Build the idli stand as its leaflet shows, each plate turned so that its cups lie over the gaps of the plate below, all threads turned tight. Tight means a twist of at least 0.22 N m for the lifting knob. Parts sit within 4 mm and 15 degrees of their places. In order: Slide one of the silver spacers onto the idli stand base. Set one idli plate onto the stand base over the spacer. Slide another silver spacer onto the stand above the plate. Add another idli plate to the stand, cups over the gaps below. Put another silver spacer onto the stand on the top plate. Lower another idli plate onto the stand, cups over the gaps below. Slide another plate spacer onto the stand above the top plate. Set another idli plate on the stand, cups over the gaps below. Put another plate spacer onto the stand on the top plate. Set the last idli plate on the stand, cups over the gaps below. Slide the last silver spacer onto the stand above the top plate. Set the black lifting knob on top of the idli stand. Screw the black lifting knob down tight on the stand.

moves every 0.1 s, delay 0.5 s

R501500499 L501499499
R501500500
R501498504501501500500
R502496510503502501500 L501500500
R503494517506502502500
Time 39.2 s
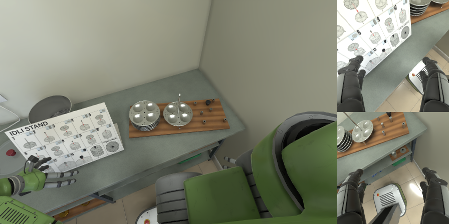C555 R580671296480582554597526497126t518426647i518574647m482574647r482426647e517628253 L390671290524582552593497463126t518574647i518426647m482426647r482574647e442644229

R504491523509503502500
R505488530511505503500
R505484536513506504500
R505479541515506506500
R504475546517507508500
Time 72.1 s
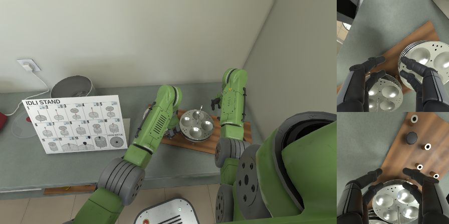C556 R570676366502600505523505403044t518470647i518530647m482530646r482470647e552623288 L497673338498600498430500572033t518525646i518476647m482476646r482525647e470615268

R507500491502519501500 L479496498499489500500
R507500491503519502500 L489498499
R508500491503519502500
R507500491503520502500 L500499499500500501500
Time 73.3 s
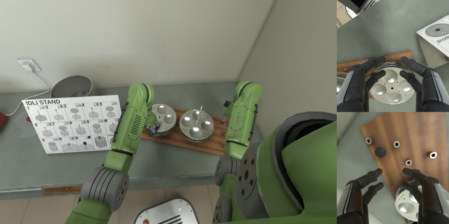C556 R579676357503599515445514418044t518470647i518530647m482530646r482470647e552630277 L477671337498600497409500541033t518525646i518476647m482476646r482525647e461617264

R507500491503519504500
R507499491503519504500
R507499490503519504500
R507500490503519504500
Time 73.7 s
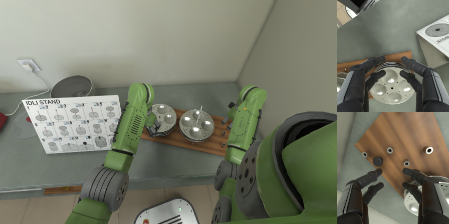C556 R583677354503598518424514436044t518470647i518530647m482530646r482470647e552632273 L477671337498600497409500541033t518525646i518476647m482476646r482525647e461617264

R507500490503519504500
R507500491503519504500
R507500491503519503500
R507500491503519503500
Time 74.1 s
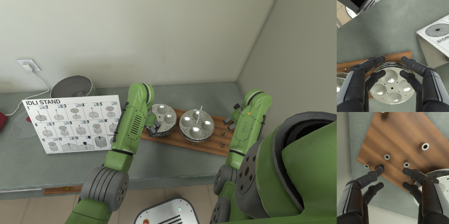C556 R586677351503598521409512460044t518470647i518530647m482530646r482470647e552633270 L477671337498600497409500541033t518525646i518476647m482476646r482525647e461617265

R506500491504519504500
R506502491504519504500
R506505491503517503500
R504512494502512502500
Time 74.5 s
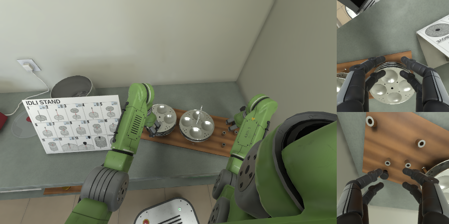C556 R589677347504597525401507487044t518470647i518530647m482530646r482470647e551635267 L477671337498600497409500541033t518525646i518476647m482476646r482525647e461617265

R502518496501506501500
R501514498
R500505499500501500500
hold
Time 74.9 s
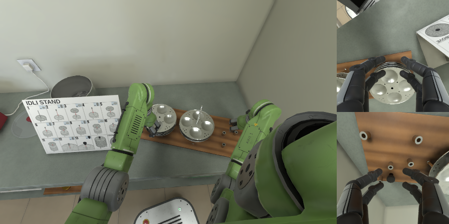C556 R592678344506596528401502515044t518470647i518530647m482530646r482470647e549637263 L477671337499600497409500541033t518525646i518476647m482476646r482525647e461617265

hold
hold
hold
hold
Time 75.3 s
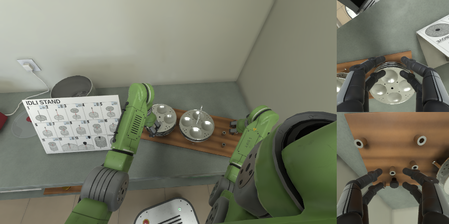C556 R593684343507596528403500523044t518470647i518530647m482530646r482470647e548638261 L477671337498600497409500541033t518525646i518476647m482476646r482525647e461617265

hold
hold
L499499499
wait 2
R499508499t500506500i500494500m500495500r500505500
R499516498
R499520498t500505500r500505500
R499519498
R499517498t500506498i500492497m500493498r500508498
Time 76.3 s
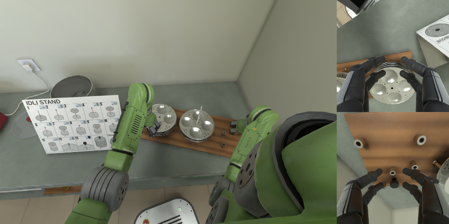C556 R593684343507596528403500523044t518470647i518530647m482530646r482470647e548638261 L477671337498600497409500541033t518525646i518476647m482476646r482525647e461617265

R499514498t500502500i500498500m500499500r500502500
R500507499t500499500i500501500m500499500 L499499498
Rm500501501
hold
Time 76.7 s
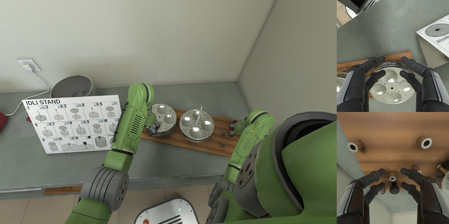C556 R593691343507596528403500523032t518476647i518524647m482525646r482475647e548640260 L477671337498600497409500541033t518525646i518476647m482476646r482525647e461617265

Rr500499500
Rt500503500i500498500m500498500r500503500
Rt500508500i500496500m500496500r500505500
Rt500505500i500496500m500496500
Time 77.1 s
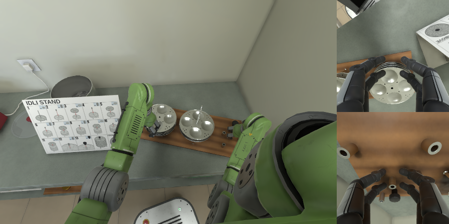C556 R593695343507596528403500523029t518477646i518522646m482523646r482478646e548641260 L477670337498600497409500541033t518525646i518476647m482476646r482525647e461617265

Rt500505500i500496500m500496500r500505500
Rt500504500i500496500m500496500r500505500
Ri500496500m500496500
Rt500500501i500499500m500499500r500501500
Rt500503499i500495499m500495499r500505498
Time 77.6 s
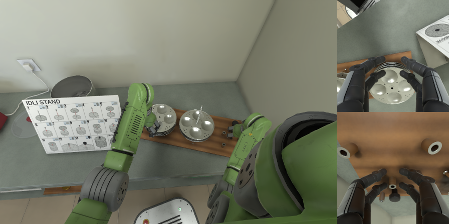C556 R593695343507596528403500523024t518481646i518521646m482521646r482480647e548641260 L477670337498600497409500541033t518525646i518476647m482476646r482525647e461617265

Rt500507497i500490496m500489496r500511496
Rt500511495i500485494m500484494r500517493
Rt500498501i500501501m500498500r500500501
Rm500499501
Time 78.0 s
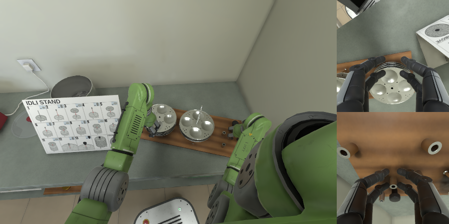C556 R593695343507596528403500523015t518486647i518516646m482517646r482485647e548641260 L477670337498600497409500541033t518525646i518476647m482476646r482525647e461617265

Rm500498501
R499497499
R499488499
R497476500500499500500m500497499
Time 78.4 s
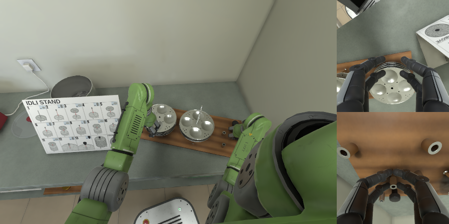C556 R593695343507596528403500523000t518493644i518506643m482515646r482487646e547641260 L477670337498600497409500541033t518525646i518476647m482476646r482525647e461617265

R491464501500496500500m500497499r500502499
R483457501500492500500
R474456502500488500500m500497499
R467459504500485500500
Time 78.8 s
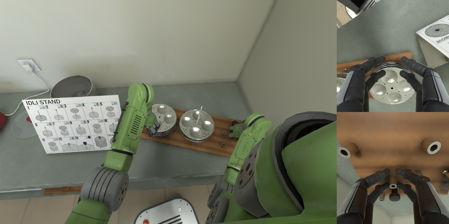C556 R593693343507596528403500523011t518487646i518513646m482515648r482485647e547640260 L477670337498600497409500541033t518525646i518476647m482476646r482525647e461617265

R464461505500483500500m500496498r500503498
R463461505499482501500
R463461505499482501500
R463461506500483501500r500504499
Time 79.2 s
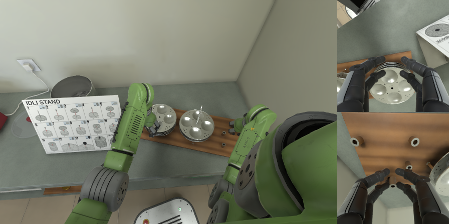C556 R587678344504595529401500514011t518487647i518513646m482515647r482485647e547637260 L477670337498600497409500541033t518525646i518476647m482476646r482525647e461617265

R462462505500483501500
R462461505500482501500r500505499
R462461505500482500500
R463461505500483500500
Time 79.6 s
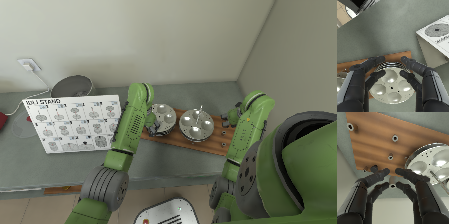C556 R574664346498596529400501492011t518487647i518513646m482514647r482484646e547634261 L477670337498600497409500541033t518525646i518476647m482476646r482525647e461617265

R464463504500484501500r500505499
R467469504500485501500
R476486503500489501500m500496499
R486503501500493500500
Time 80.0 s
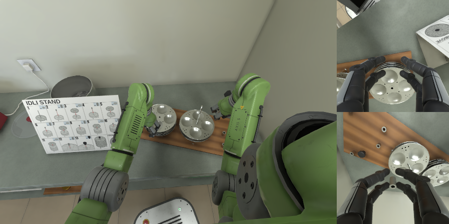C556 R559648348491596528405500469011t518487647i518513646m482514647r482485647e548628265 L477670337498600497409500541033t518525646i518476647m482476646r482525647e461617265

R494508499r500505498
Rm500495498
Rr500505498
hold
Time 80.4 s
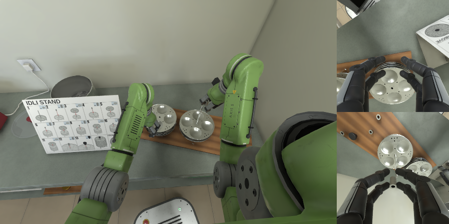C556 R545635350485596526414501449011t518487647i518513646m482515647r482485647e547618270 L477670337498600497409500541033t518525646i518476647m482476646r482525647e461617265

hold
Rm500495498
Rm500494498r500506498
hold
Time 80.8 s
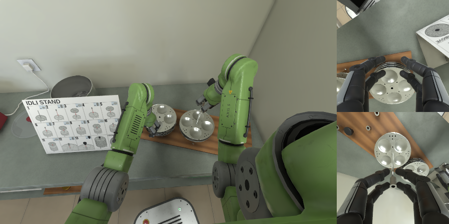C556 R542637351484596525416500446011t518487647i518513646m482515647r482486647e546618270 L477670337498600497409500541033t518525646i518476647m482476646r482525647e461617264

hold
R500503499
R501506499
R500507498
R500506498
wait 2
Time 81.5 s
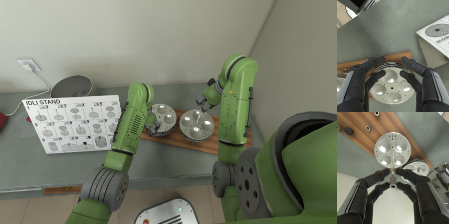C556 R542637351484596525416500446011t518487647i518513646m482515647r482486647e546618270 L477670337498600497409500541033t518525646i518476647m482476646r482525647e461617264

R499499499m500493499
hold
Rm500493498
hold
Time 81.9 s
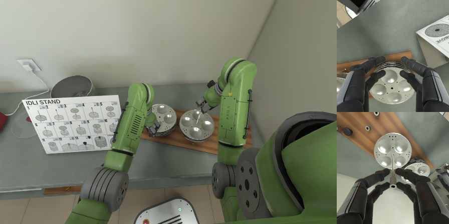C556 R543640351484596525416500446011t518487647i518513646m482515647r482486647e546620270 L477670337498600497409500541033t518525646i518476647m482476646r482525647e461617264

R500500499
R500505499
R499512498r500507497
R499519498
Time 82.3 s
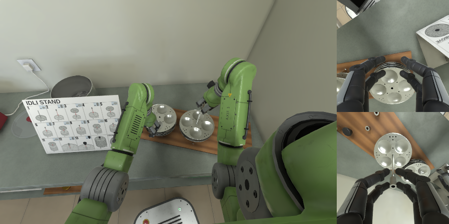C556 R543640351484596525416500446011t518487647i518513646m482515647r482486647e546621270 L477670337498600497409500541033t518525646i518476647m482476646r482525647e461617264

R499525499m500493497
R500535499e499517491 Le500499501
R500544499r500507498
R500549498
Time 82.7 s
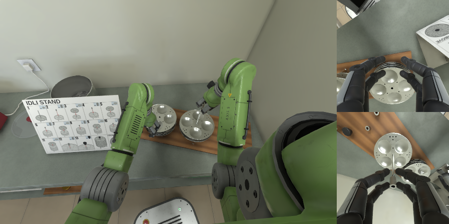C556 R543642351484596525416500446011t518487647i518513646m482514647r482485647e546622269 L477670337499600497409500541033t518525646i518476647m482476646r482525647e461617264

R499548499
R499542499
R499533499
R500523498r500508497
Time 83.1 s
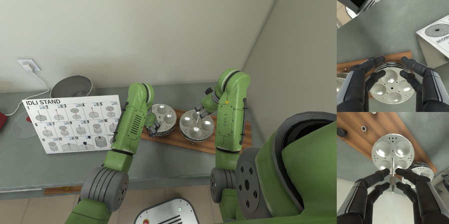C556 R543652351484596525416500446011t518487647i518513646m482514647r482485646e546627267 L477670337499600497409500541033t518525646i518476647m482476646r482525647e461617264

R500515498m500493497
R500507499
hold
hold
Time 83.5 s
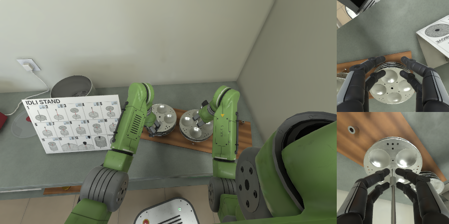C556 R542671351484596524416500446011t518487647i518513646m482514647r482485647e546635262 L477670337499600497409500541033t518525646i518476647m482476646r482525647e461617264

hold
Rt500494500i500506501m500499498r500502498 Lt500499500i500501500m500501500r500498500
R499498498t500491500i500509500m500503498r500498498 Lt500492498i500512497m500511497r500488497
R500496498t500493500i500508500m500504498r500497498 Lt500498500i500502500m500501500r500498500
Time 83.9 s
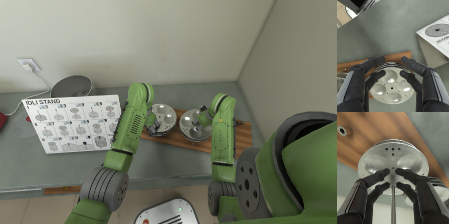C556 R543678351484596525416500446011t518487647i518513646m482514646r482486647e546637261 L477670337499600497409500541033t518525646i518476647m482476646r482525647e461617264

R500493498m500504499r500496499 Lt500494499i500509498m500509498r500491498
R501485496m500504501r500495501 Lt500502501i500496501m500497501r500504501
R501477495500498500500m500504502r500495502 Lm500497501
R499473499500493499500
R494473505500488498500
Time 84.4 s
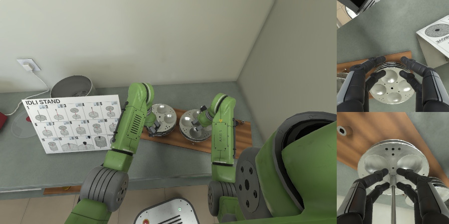C556 R543678351484596525416500446020t518481647i518518647m482516645r482485646e546637260 L477670337498600497409500541028t518523646i518478646m482478646r482522646e461617264

R489479510500483497500
R487486513500481496500
R487490514500481496500
R487489514500481496500
